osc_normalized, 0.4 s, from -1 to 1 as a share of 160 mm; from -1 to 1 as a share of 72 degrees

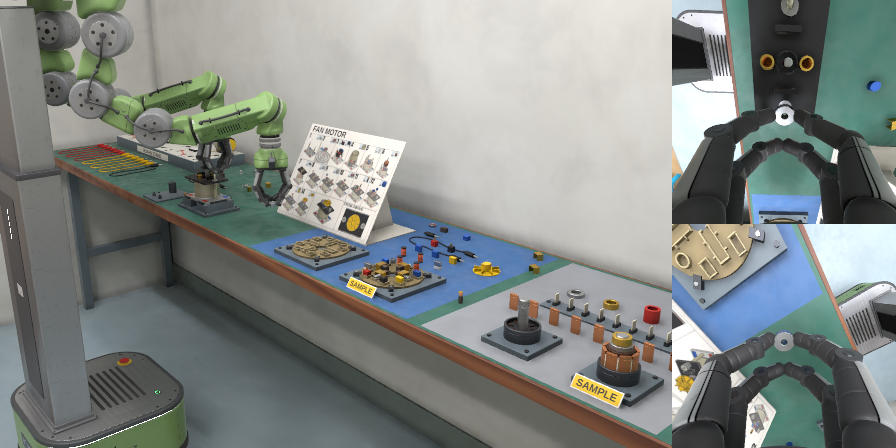R 410 -423 109, -1 0 -100, -86 50 1, 17, tips 19 -16 147, 18 17 147, -18 6 143, -18 -6 143. L 414 -113 142, 0 0 -100, 100 1 0, 16, tips 18 16 146, 18 -16 145, -18 -7 143, -18 5 142. Base. Camera -642 -2010 641, 60 74 -30, 78 -63 -2

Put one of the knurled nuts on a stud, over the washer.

[0.000, 0.000, 0.000, 0.000, 0.000, 0.000, 0.97, 0.000, 0.000, 0.000, 0.000, 0.000, 0.000, 0.000, 0.000, 0.000, 0.000, 0.000, 0.000, 0.003, 0.002, -0.040, 0.000, 0.000, 0.000, 0.97, 0.000, 0.000, 0.000, 0.000, 0.000, 0.000, 0.000, 0.000, 0.000, 0.000, 0.000, 0.000, 0.000, 0.000, 0.000]
